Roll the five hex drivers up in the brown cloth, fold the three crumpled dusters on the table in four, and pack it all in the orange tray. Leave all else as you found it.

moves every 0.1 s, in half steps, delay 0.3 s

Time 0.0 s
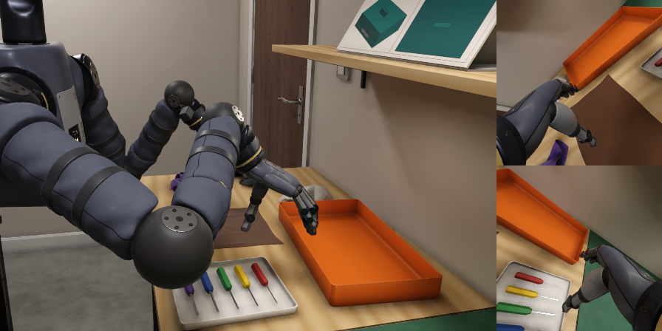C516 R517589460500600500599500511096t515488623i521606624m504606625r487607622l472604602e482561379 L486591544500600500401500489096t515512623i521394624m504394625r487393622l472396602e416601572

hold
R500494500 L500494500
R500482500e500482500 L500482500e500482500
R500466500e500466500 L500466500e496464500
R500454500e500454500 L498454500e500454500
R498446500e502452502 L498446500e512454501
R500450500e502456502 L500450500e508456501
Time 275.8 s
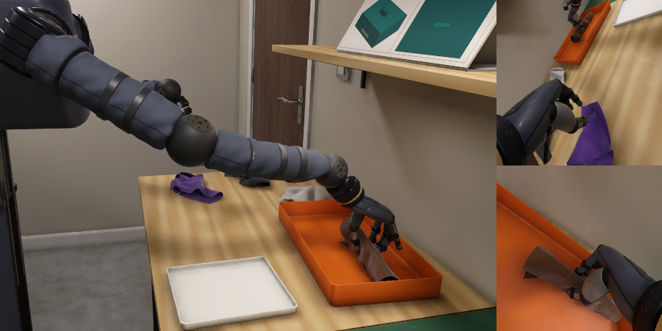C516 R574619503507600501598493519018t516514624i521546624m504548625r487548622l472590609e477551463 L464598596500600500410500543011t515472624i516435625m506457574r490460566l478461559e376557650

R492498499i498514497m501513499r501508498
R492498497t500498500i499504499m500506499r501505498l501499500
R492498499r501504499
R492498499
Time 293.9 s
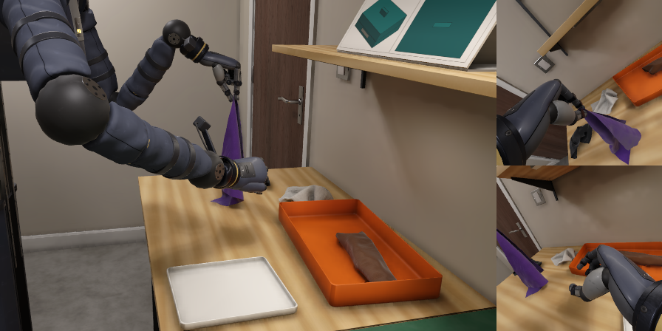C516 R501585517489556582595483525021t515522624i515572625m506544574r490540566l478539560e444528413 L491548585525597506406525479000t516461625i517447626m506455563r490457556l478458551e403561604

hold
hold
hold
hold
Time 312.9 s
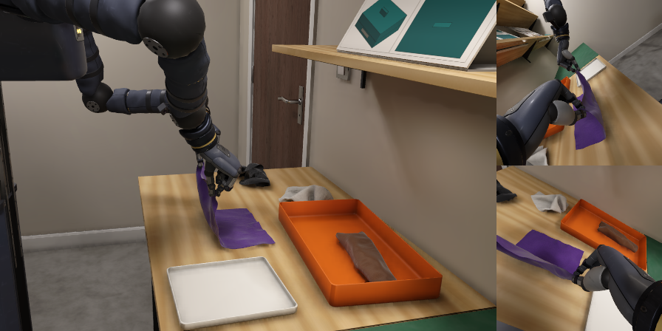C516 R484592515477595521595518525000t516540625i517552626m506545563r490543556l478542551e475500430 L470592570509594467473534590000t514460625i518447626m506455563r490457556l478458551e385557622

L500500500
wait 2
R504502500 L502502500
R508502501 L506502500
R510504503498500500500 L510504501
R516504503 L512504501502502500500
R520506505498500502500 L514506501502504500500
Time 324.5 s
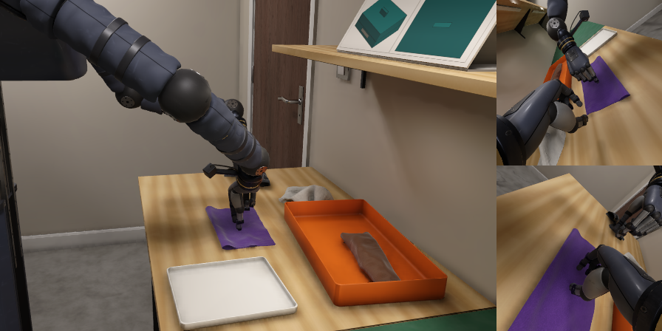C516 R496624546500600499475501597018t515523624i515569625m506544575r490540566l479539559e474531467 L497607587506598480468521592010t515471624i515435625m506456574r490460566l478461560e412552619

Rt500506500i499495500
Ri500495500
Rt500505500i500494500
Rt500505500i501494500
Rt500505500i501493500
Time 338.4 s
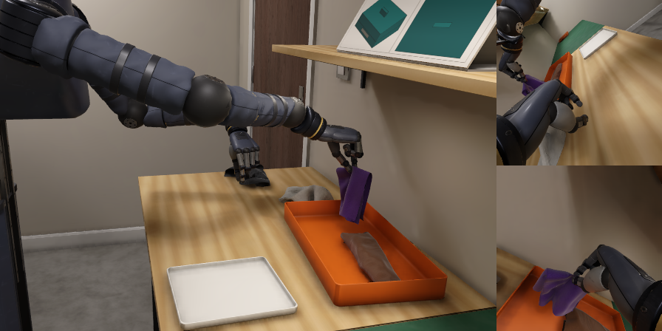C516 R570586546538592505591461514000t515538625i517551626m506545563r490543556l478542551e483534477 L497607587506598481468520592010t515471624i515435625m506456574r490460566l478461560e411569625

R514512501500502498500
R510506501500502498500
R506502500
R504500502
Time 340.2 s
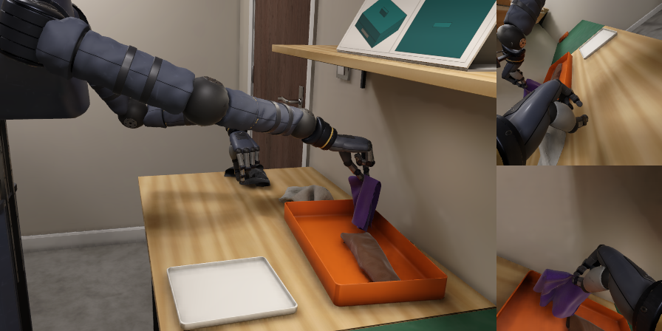C516 R577590547541591504591459511000t515538625i517551626m506545563r490543556l478542551e481536485 L497607587506598481468521592010t515471624i515435625m506456574r490460566l478461560e411569625

R500512500
R500514500
R496516502
R494516502e500500504
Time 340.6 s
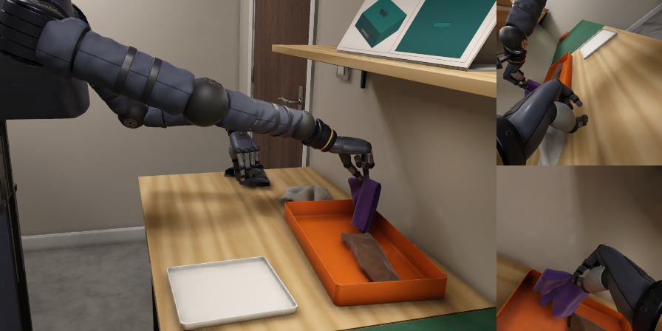C516 R577592547541591505591459511000t515538625i517551626m506545563r490543556l478542551e481537486 L497607587506598481468521592010t515471624i515435625m506456574r490460566l478461560e411569625

R488514497
R484512495
R480512495
R478510496
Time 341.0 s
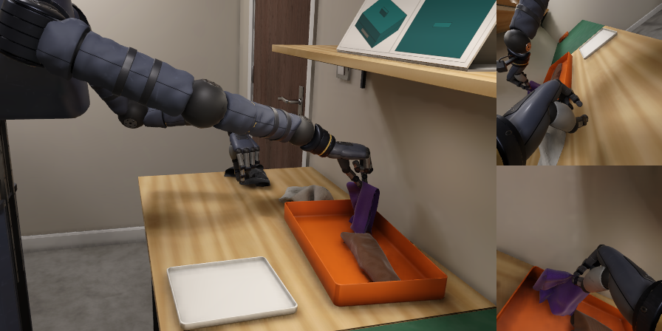C516 R575595547541591504590459511000t515538625i517551626m506545563r490543556l478542551e480537486 L497607587506598480468521592010t515471624i515435625m506456574r490460566l478461560e411569625

R476510496
R476510496
R478512496
R478512496
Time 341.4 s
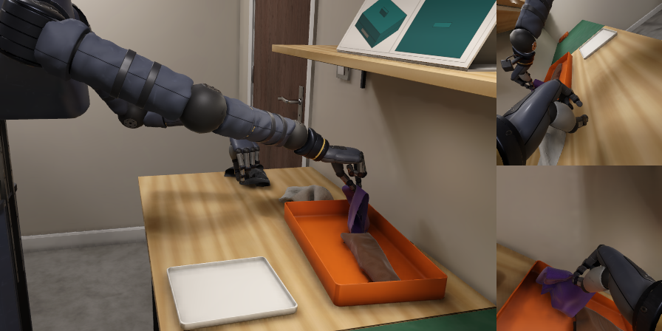C516 R571598547541591505590459511000t515538625i517551626m506545563r490543556l478542551e480540481 L497607587506598481468521592010t515471624i515435625m506456574r490460566l478461560e411569625

R480512497
R480514497
R478514498
R478514496
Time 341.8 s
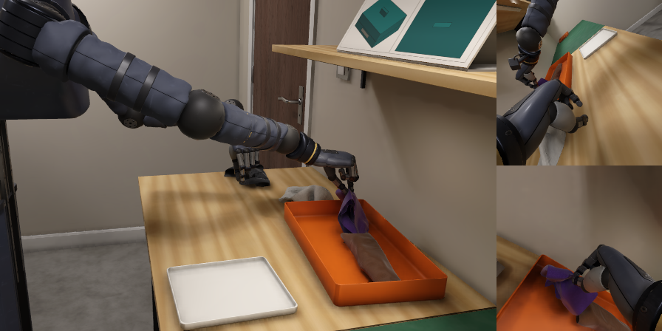C516 R566600546541591504591459511000t515538625i517551626m506545563r490543556l478542551e479542478 L497607587506598480468521592010t515471624i515435625m506456574r490460566l478461560e411569625

R480514497
R480514497
R480514497
R480516497500500502500
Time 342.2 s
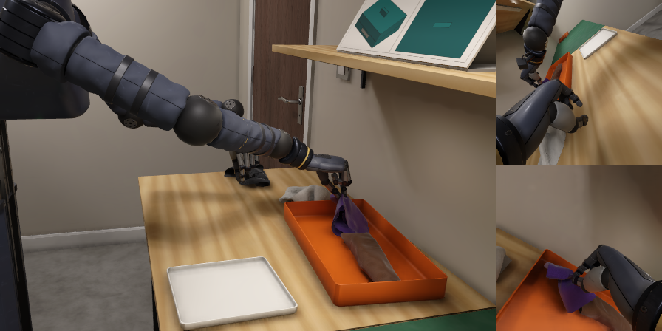C516 R562603545541591505591459511000t515538625i517551626m506545563r490543556l478542551e478544475 L497607587506598481468521592010t515471624i515435625m506456574r490460566l478461560e411569625

R482516497
R482518497500500502500e498502494
R484518497500500504500
R486518497500498504500
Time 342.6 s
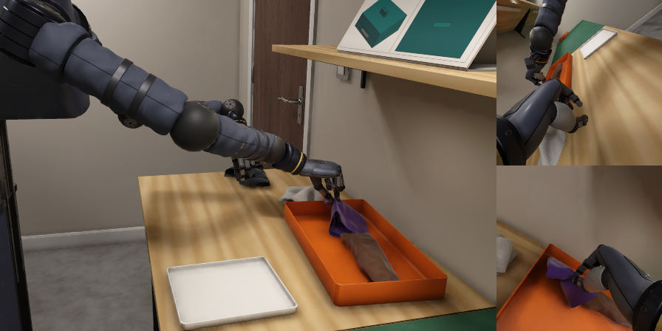C516 R558607544540592504591460511000t515538625i517551626m506545563r490543556l478542551e477546473 L497607587506598481468521592010t515471624i515435625m506456574r490460566l478461560e411569625

R484520497500498504500
R484518497
R484518499500500504500
R486520499
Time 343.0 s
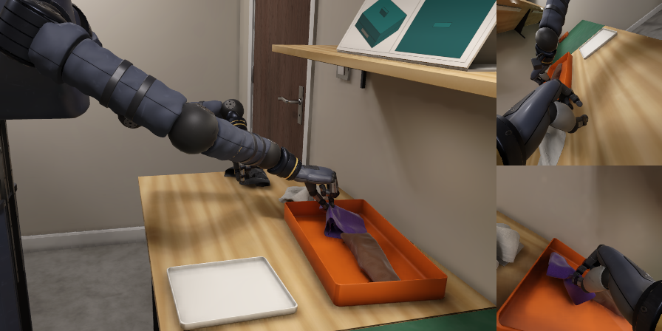C516 R554611544538593504592462512000t515538625i517551626m506545563r490543556l478542551e477547472 L497607587506598481468521592010t515471624i515435625m506456574r490460566l478461560e411569625

R486520499500498504500
R488520497500498504500
R490520497500500504500
R492518497500502504500
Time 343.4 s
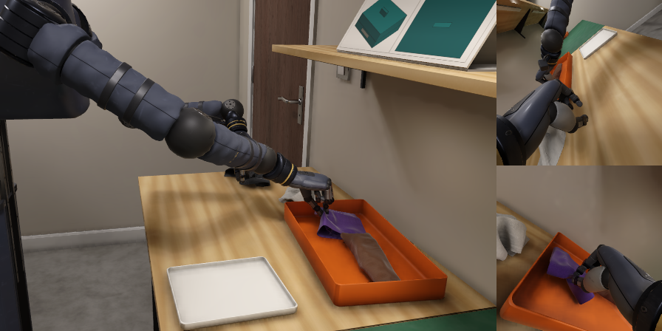C516 R551615543535593505593464513000t515538625i517551626m506545563r490543556l478542551e475549471 L497607587506598480468521592010t515471624i515435625m506456574r490460566l478461560e411569625

R492516499500500504500
R494514500500500504500
R494512500
R496508500500500502500
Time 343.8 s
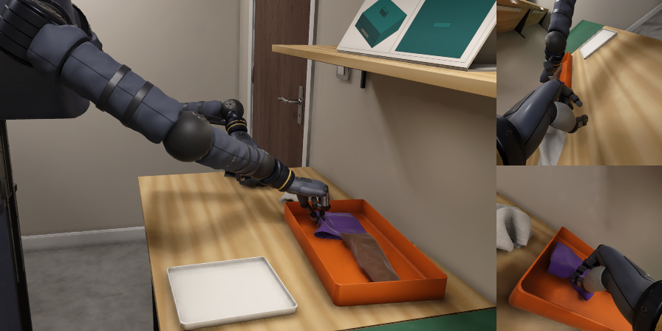C516 R549619543533594504594467512000t515538625i517551626m506545563r490543556l478542551e474551472 L497607587506598481468521592010t515471624i515435625m506456574r490460566l478461560e411569625

hold
R498502500
hold
hold
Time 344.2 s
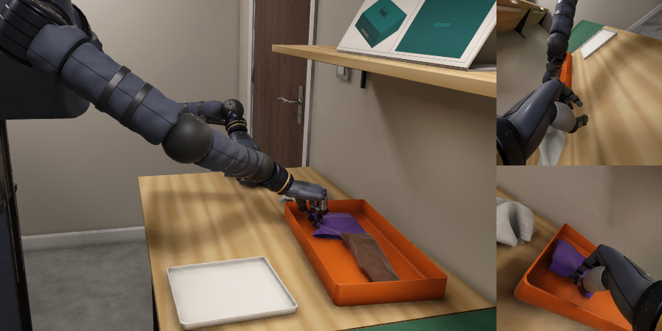C516 R548621543531595504594469513000t515538625i517551626m506545563r490543556l478542551e474551472 L497607587506598481468521592010t515471624i515435625m506456574r490460566l478461560e411569625

R500500498
hold
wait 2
Rt502520492i503481492m500500501r500500501l500500501
Rt501508496i501494497m500499505r500499502l501499503
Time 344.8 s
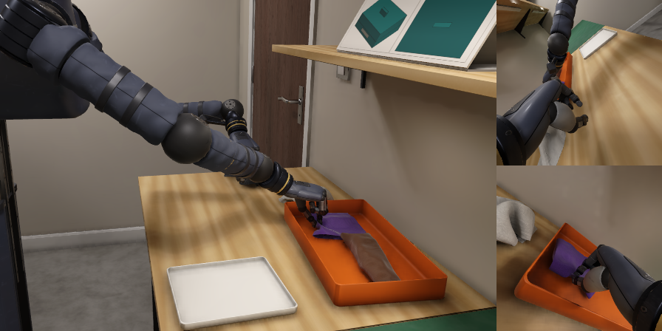C516 R548621543531595504594469513000t515538625i517551626m506545563r490543556l478542551e474551472 L497607587506598481468521592010t515471624i515435625m506456574r490460566l478461560e411569625

Rt500495499i498509500m500498508r500498505l501498507
Rt500490500i497514500m500500506r500498508l500498505
Rt500489500i498515499m500500506l500499503
Ri499509500m500500502r500499505l500500502
Rt500498500i500503500m500500502r500500502
Rm500500502l501500502
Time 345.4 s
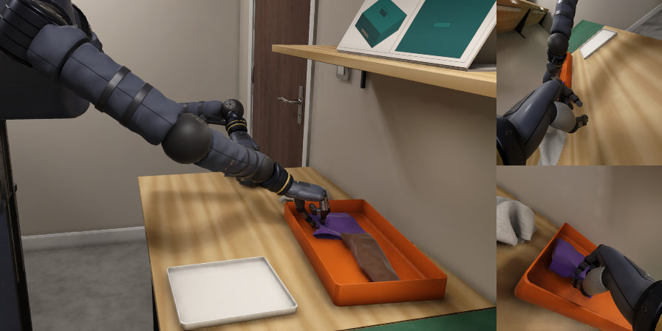C516 R548621543531595504594469513008t515530624i515563625m507544571r490541564l478539557e474551472 L497607587506598481468521592010t515471624i515435625m506456574r490460566l478461560e411569625

R498498500i500499500
hold
R498498500
hold
R498498500
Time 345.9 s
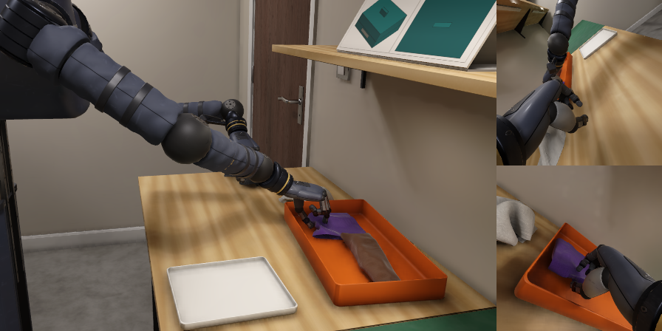C516 R548621543531595504594469513012t515528624i515566625m507544574r490541566l479539559e474551472 L497607587506598481468521592010t515471624i515435625m506456574r490460566l478461560e411569625

hold
R498500500
R498500500
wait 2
R498496500500500502500
R494490500500500504500
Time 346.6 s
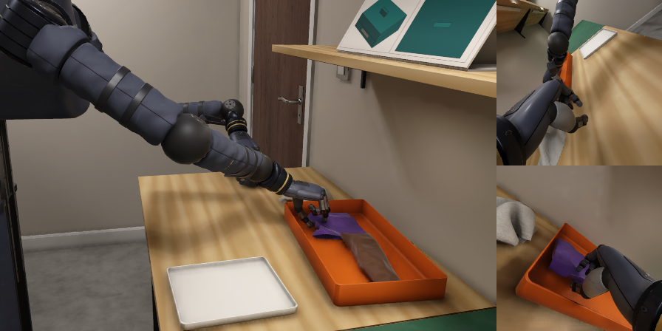C516 R547621543531595504594469513011t515528624i515566625m507544574r490541566l479539559e474551471 L497607587506598481468521592010t515471624i515435625m506456574r490460566l478461560e411569625

R490482497500500506500
R488476497497500508500e513480485
R490470497497500508500
R492468499500498506500
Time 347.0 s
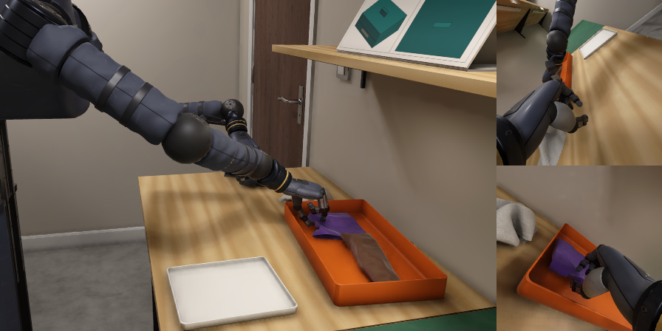C516 R546619542529596504595471513011t515528624i515566625m507544574r490541566l479539559e475550470 L497607587506598480468521592010t515471624i515435625m506456574r490460566l478461560e411569625

R494466500500498506500
R494466500500498506500
R496464500500498504500
R496466498500498504500
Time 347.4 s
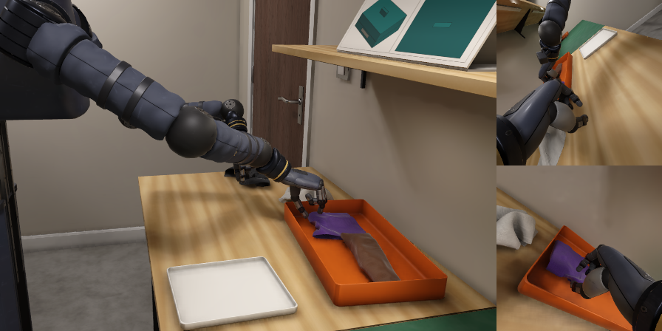C516 R544612542524597503596476514011t515528624i515566625m507544574r490541566l479539559e477546466 L497607587506598480468521592010t515471624i515435625m506456574r490460566l478461560e411569625

R496464498500498504500
R496464500500498506500e511476491
R496466500e511476493
R498470500498498504500
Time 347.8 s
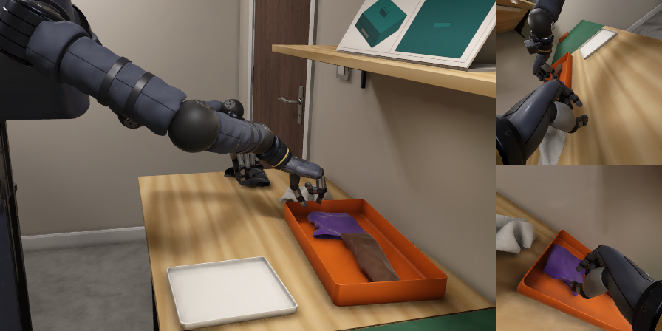C516 R543605542521598503597479515011t515528624i515566625m507544574r490541566l479539559e479543463 L497607587506598481468521592010t515471624i515435625m506456574r490460566l478461560e411569625

R496478500
R498486500500500502500
R500494500
hold
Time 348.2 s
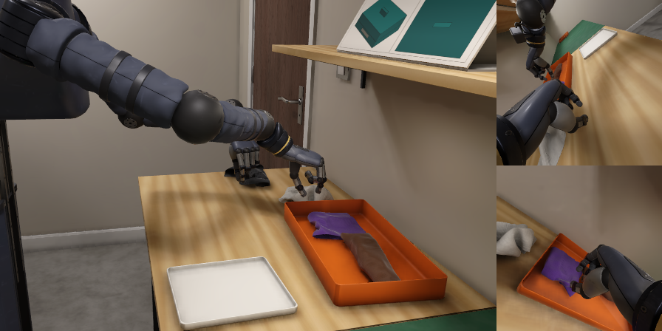C516 R542599542518598502597482517011t515528624i515566625m507544574r490541566l479539559e480539462 L497607587506598481468521592010t515471624i515435625m506456574r490460566l478461560e411569625

hold
hold
R494498498502498500500 L500496502500496500500
R490496493506498502500 L500494504500494500500
R483492485510496503500 L500490506500488500500
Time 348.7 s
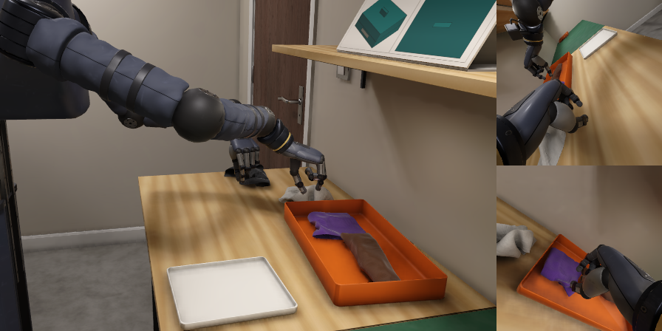C516 R542598542518598503597482516011t515528624i515566625m507544574r490541566l479539559e481538462 L497607587506598481468521592010t515471624i515435625m506456574r490460566l478461560e411569625

R475490478516494505500 L499486510502482500500
R466488472522494506500 L499478514502476500500
R460486467524492508500 L501474518502474500500
R456486465526490508500 L501474518502472500500
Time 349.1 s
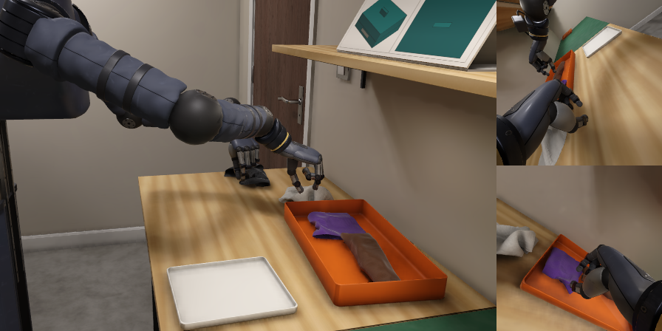C516 R539596539515598510597483518011t515528624i515566625m507544574r490541566l479539559e479539455 L497605588508598482460520589010t515471624i515435625m506456574r490460566l478461560e408569626

R458484467528490508500e469492424 L501474518502470500500
R458486467528490508500e467488428 L499476520502470502500
R458486469526490508500 L500476522502470502500
R460490471526492508500 L502480524500470500500
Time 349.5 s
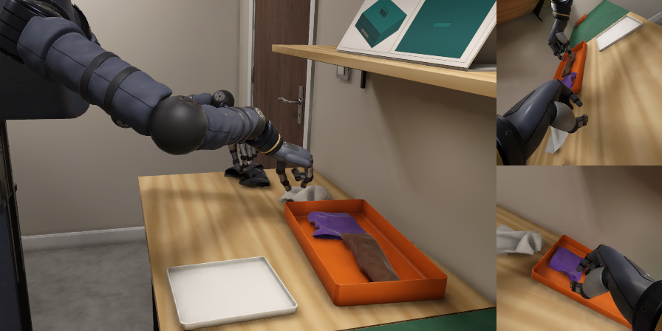C516 R530593533509595529597485521011t515528624i515566625m507544574r490541566l479539559e473538439 L497600592511598485442519579010t515471624i515435625m506456574r490460566l478461560e403569629

R462492475525492510500 L502484528500470500500
R465494480525492510500 L504488534500470500500
R467494482526492508500 L503488536502470500500
R469496484526492508500 L503490538502470500500
